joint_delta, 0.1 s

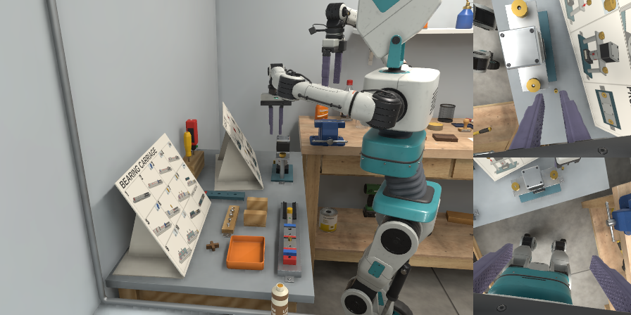R joints 140 20 -92 98 -41 98 -99, 302 -38 387, 0 0 -100, 0 -100 0, 128. L joints 99 1 -93 59 -81 93 -7, 527 -19 163, -1 1 -100, 91 41 -1, 26. Torso joints 385. Base. Camera -161 1408 623, 50 -80 -34, -85 -52 -2

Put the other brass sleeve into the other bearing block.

L451462476447470452481500
